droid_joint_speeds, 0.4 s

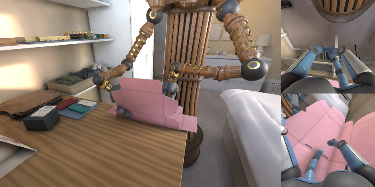R joints 83 31 -87 93 90 -90 10, 550 -210 820, -5 85 -52, 100 1 -8, 195, tips 0 -149 154, 10 0 179, -4 90 177, -43 0 177. L joints 28 52 -129 126 27 -83 67, 300 -60 735, 14 -15 -98, -67 71 -20, 124, tips 0 9 179, 13 0 181, 2 -135 164, -13 0 181. Torso joints 379. Base. Camera 1193 98 1235, -84 -35 -42, -38 92 -1

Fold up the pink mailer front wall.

[0.00, 0.00, 0.00, 0.00, 0.00, 0.00, 0.00, 0.00, 0.000, 0.000, 0.000, 0.000, 0.000, 0.000, 0.000, 0.000, 0.000, 0.000, 0.000, 0.000, -0.13, 0.15, 0.50, -0.02, 0.71, -0.29, -0.21, 0.32, 0.000, 0.000, 0.000, 0.000, 0.000, 0.000, -0.017, -0.009, -0.007, 0.000, 0.000, 0.000, 0.000, 0.000, 0.000, 0.000]
